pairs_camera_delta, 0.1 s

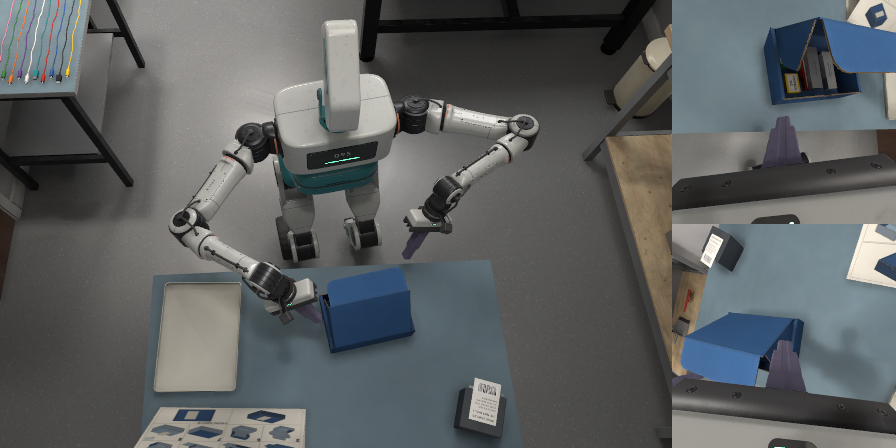R -53 253 1453, 43 49 76, -89 34 29, 0. L 214 90 1610, -33 70 63, -88 0 -47, 0. Base. Camera 1654, 2 -38 -92

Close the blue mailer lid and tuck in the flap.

R: position x=+35 y=-9 z=-30 rotation rx=+4.6 ry=+1.1 rz=-2.5 | L: position x=-19 y=-13 z=+1 rotation rx=+4.8 ry=-4.8 rz=+4.3 | base forward=+0 left=+0 turn_left=+0.0
